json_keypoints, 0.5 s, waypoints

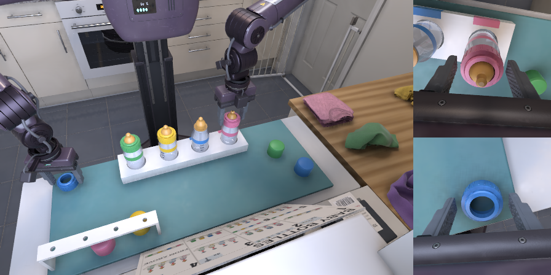R 389 -368 36, -1 0 -100, -26 -97 0, 70. L 399 151 142, 0 0 -100, -6 100 0, 66. Base. Camera 905 -138 670, -63 26 -73, 35 94 3
{"right": {"points": [389.5, -367.6, 155.6, 400.5, -324.1, 35.5, 377.3, -411.2, 35.6]}, "left": {"points": [399.4, 151.7, 262.4, 396.3, 194.2, 142.3, 401.8, 108.5, 142.5]}, "base": [0.0, 0.0, 0.000]}

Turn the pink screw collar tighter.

{"right": {"points": [389.2, -366.9, 149.3, 400.5, -323.3, 29.2, 377.4, -410.4, 29.3]}, "left": {"points": [399.5, 152.3, 262.3, 396.4, 194.7, 142.1, 401.9, 109.1, 142.4]}, "base": [-0.2, -0.5, 0.000]}
